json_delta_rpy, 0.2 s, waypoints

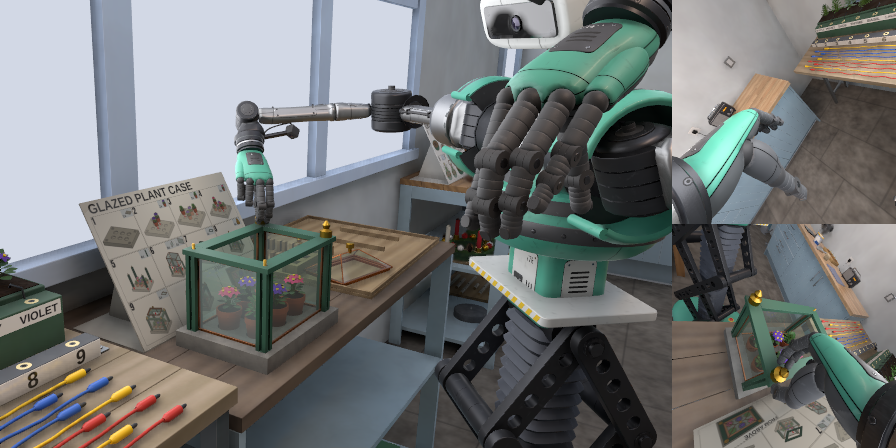R 437 -399 213, 1 0 -100, -13 99 -1, 31, tips 15 24 124, 24 70 125, 6 70 125, -10 41 66, -21 39 60. L 299 484 450, 0 1 -100, -91 -42 0, 96, tips 15 12 123, 21 -106 124, 4 -106 125, -13 -107 122, -28 -104 102. Base. Camera 528 887 550, -19 -95 -26, -98 18 5

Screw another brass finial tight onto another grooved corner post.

{"right": {"position": {"x": -0.2, "y": 1.3, "z": -2.8}, "rotation": {"roll": 0.4, "pitch": 0.8, "yaw": 28.6}, "thumb": {"thumb_x": -0.8, "thumb_y": -0.2, "thumb_z": 0.0}, "index": {"index_x": 0.0, "index_y": 0.4, "index_z": 0.0}, "middle": {"middle_x": 0.0, "middle_y": -0.1, "middle_z": 0.0}, "ring": {"ring_x": -0.1, "ring_y": -0.2, "ring_z": -0.4}, "little": {"little_x": 0.1, "little_y": 0.7, "little_z": -0.9}}, "left": {"position": {"x": -0.3, "y": 0.0, "z": -0.2}, "rotation": {"roll": -0.1, "pitch": -0.1, "yaw": 0.0}}, "base": {"forward": 0.4, "left": 0.6, "turn_left": 0.0}}
